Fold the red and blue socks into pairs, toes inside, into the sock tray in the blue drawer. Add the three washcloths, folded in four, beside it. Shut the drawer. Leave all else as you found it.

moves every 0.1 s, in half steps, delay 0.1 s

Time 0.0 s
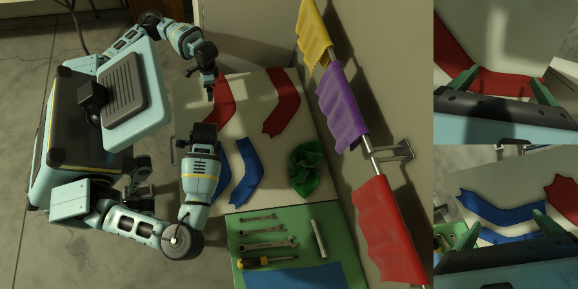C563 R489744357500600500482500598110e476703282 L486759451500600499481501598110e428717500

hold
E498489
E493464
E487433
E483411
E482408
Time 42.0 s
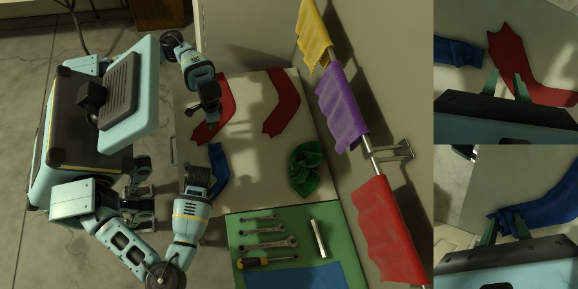C563 R485770332500600500565500576036e465717257 L491756405500600500476500597031e452716470

R505506507500500500500
R504506504500500502494
R505506507
R504506504498500502494
R506506505
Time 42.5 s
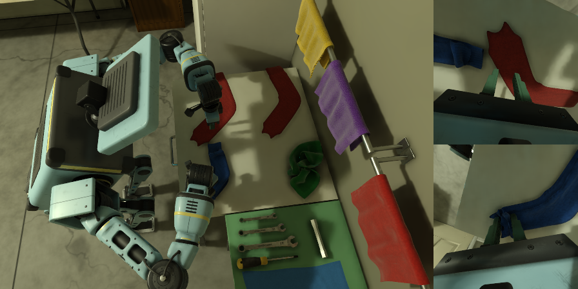C563 R486770334501600500565499576023e466717259 L491756405500600500476500597031e452716470

R504506504500500500493
R505506507
R505506507500500502495
R505506507500500502495
R504506504
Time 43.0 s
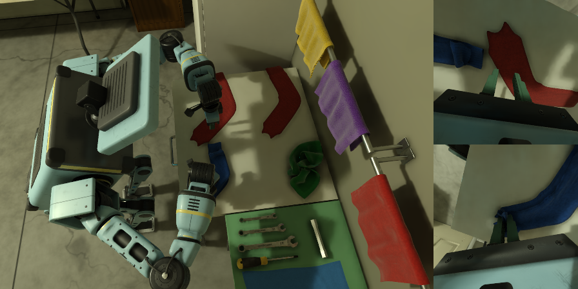C563 R487770335500600500565500576007e468717261 L491756405500600500476500597031e452716470

R504506502
R502506502
hold
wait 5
R502496500498500502500
R502490502496500504500
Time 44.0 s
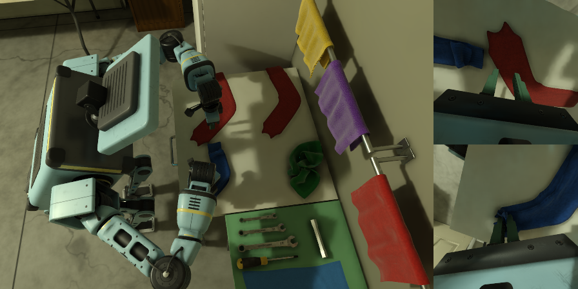C563 R488770336500600500565500576007e468717261 L491756405500600500476500597031e452716470

R505482507491498507500
R505474509489498509500
R509474509489498509500
R511478509489496509500
R513482513487496509500
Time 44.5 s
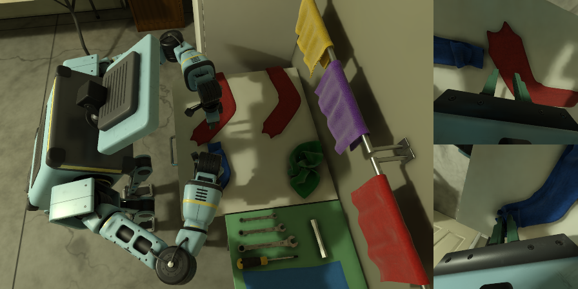C563 R489765338494600493564509576007e472714267 L491756405500600500476500597031e452716470

R514484517487496511500
R518488520487494511500
R520490520487494511500e519478552 Le500500500
R518496520487494511500e515466556
R518498522487492509500e512464557
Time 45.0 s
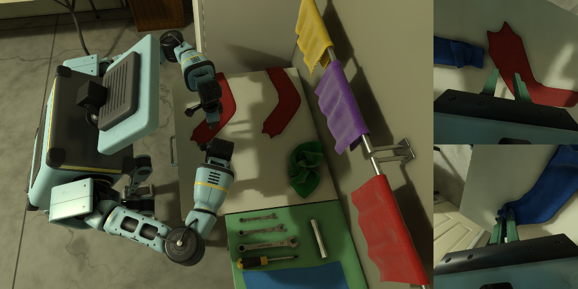C563 R494761343484597480558526577007e477710279 L491756405500600500476500597031e452716470

R518504522487490507500e511472555
R516508522487490507500e510476559
R516512520487492509500e508480559
R514516517487492509500e509496553
R512518517489492507500e505496547
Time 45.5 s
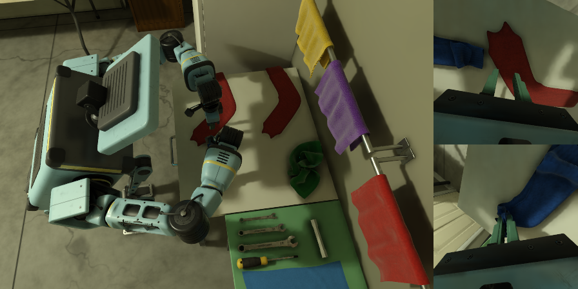C563 R498763348479592468550538578006e480703295 L491757405500600500476500597031e452716470

R511520515491492505500e502490542
R509516511
R505514507496498502500
R502510502
hold
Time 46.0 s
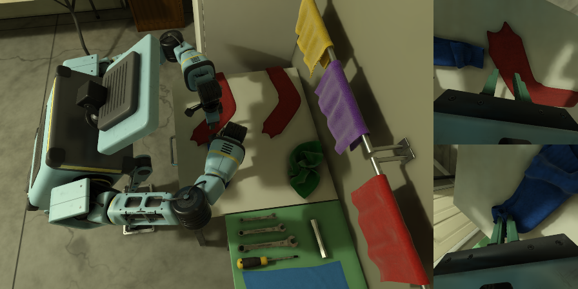C563 R501767351477589460544546577006e481703304 L491756405500600500476500597031e452716470

hold
hold
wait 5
R502500504500492500500
R501498508500484500500
R499498512502476500500
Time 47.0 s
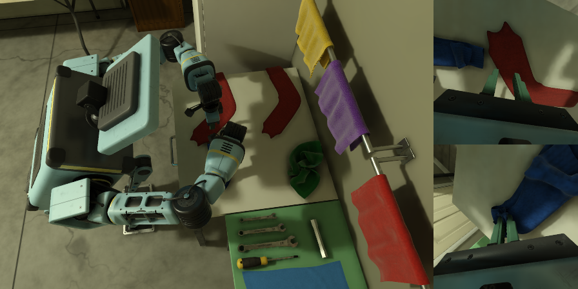C563 R501767352479589459541546579006e481703305 L491756405500600500476500597031e452716470

R499498514502472500500
R499498512500476500500
R501498508500484500500
R502500504500492500500
R500500502500496500500
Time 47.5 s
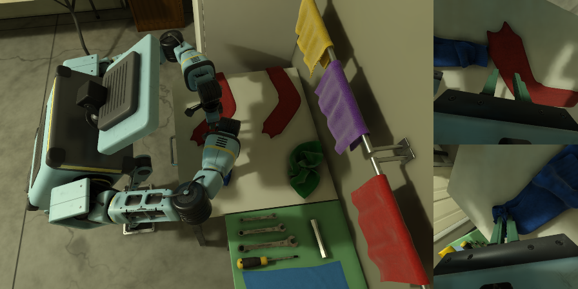C563 R501767355487589457526545586006e481702308 L491756405500600500476500597031e452716470

hold
hold
R502500504500500500509
R503500508500500500519
R503500510
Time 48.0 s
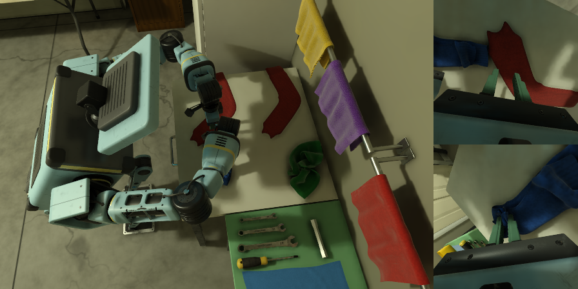C563 R501767355488589457525545586010e481702308 L491756405500600500476500597031e452716470

R503500510
hold
R502500502
hold
hold
hold
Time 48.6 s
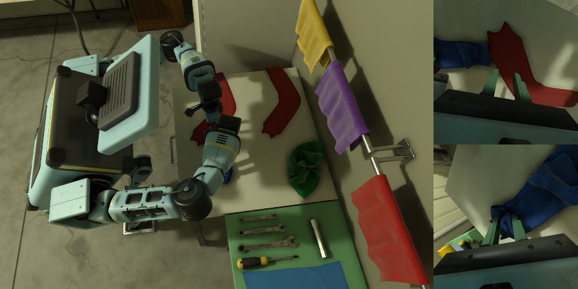C563 R501767357487589457525545586025e481703310 L491756405500600500476500597031e452716470

R501488508
R502474516500500500515 L502500498
R504462520 L502502496
R507460515502500500500 L501504494
R508464499510500497500e492474481 L501506490500502502500
R508470481519500496500 L502506482
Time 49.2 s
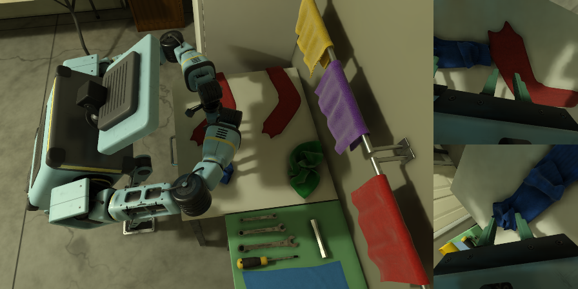C563 R502760360488589457524545586040e480700313 L491757404500600500476500597031e453716470

R510476459520498496500 L504506478502502500500
R513482445520498496500 L504506476
R514486441521498494500 L505506474
R514488439521498494500 L505506474
R514488443518498496500 L505506472500502500500
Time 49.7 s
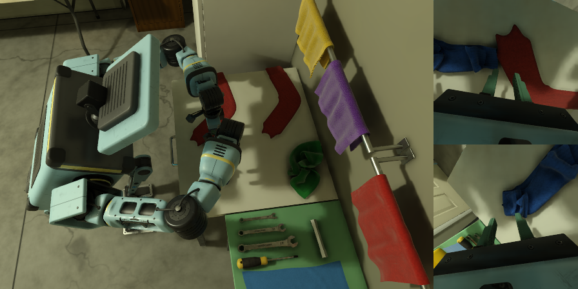C563 R505754350493596474525527593040e478696294 L492758399499600500478500597031e455717465

R513490447517500496500 L507506473
R513492449517500496500 L507508471
R515492449517500496500e474506437 L505508470
R515494449517500496500e472506441 L505508466
R515494451515500495500 L505508466
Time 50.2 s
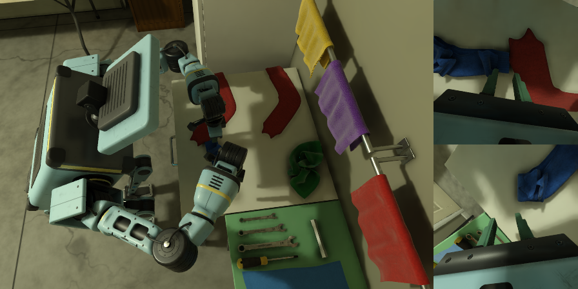C563 R509751335498599490525510596040e471699274 L494760391499600500478499598031e457718458

R512498461512500497500 L505508472
R509498473508500499500 L504506482
R503500486504500500500 L503504492
hold
hold
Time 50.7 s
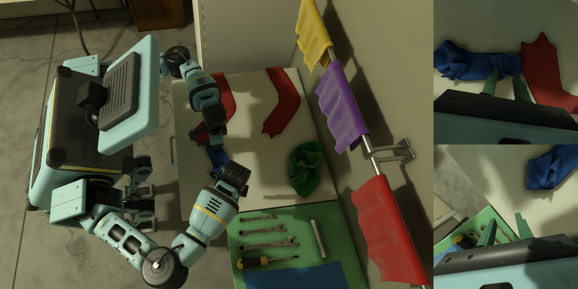C563 R512750326500600500525500597040e466701264 L495762385499600500478499598031e459718452

hold
R497500514500496500490 L499498512500500498504
R493500527500492500500 L495494528
R488502545500486500500 L494490546e488490541
R484504557500482500500 L493488556
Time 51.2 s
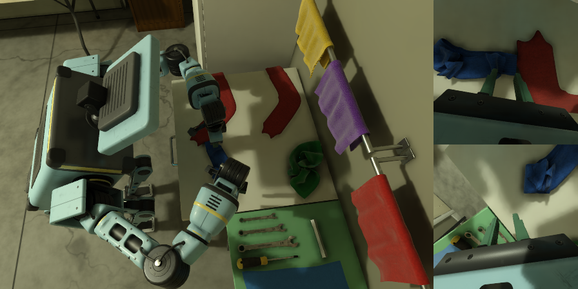C563 R511750330500600500521500598030e467701266 L494761389500600500478500598035e458718455

R482504561500480500500 L494488562
R482506561500480500500 L494490562
R482506561500480500500 L496488560
R482508561500480500500e518492544 L496490560
R482510561500480500500 L498492562
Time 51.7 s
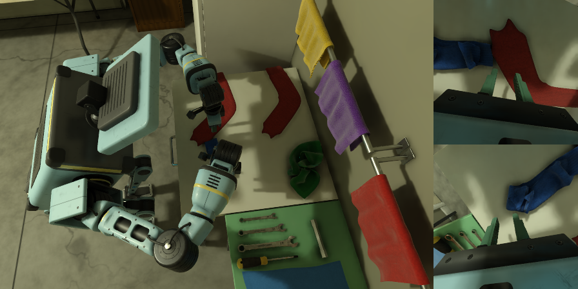C563 R507752344500600500505500600030e473700275 L493758403500600500479500598035e453717468

R482508561500480500500 L498492562500500500500
R482508559500480500500 L498492562e474492544
R482510559500480500500 L498494562
R480510560502480500500 L500496562
R480512562502482500500 L502498564
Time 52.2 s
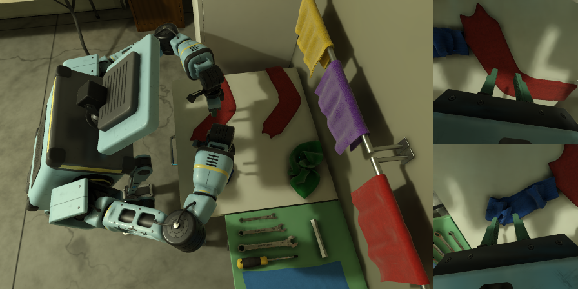C563 R502754361500600499486501599030e477699288 L492756420501600500478500598035e446717481

R480514562500482500500e511498553 L506496567
R478516560500480500500 L507496567
R478516558500480500500 L508496563
R481522554500482500500 L510498559
R483526549500482500500 L513498556
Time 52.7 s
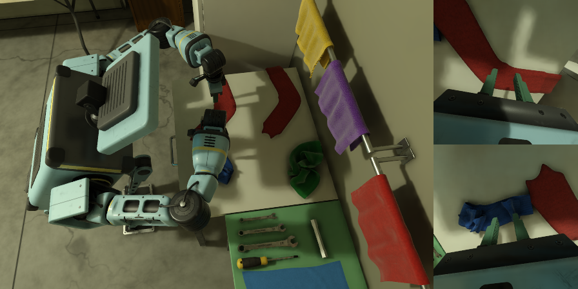C563 R496758379500600500467500594030e480700302 L494755439500600500479500598035e439718490

R486530543502484500500 L513500550
R491530531502490500500 L513500535
R494526520500494500500 L510500521
R497516508 L505500511
hold
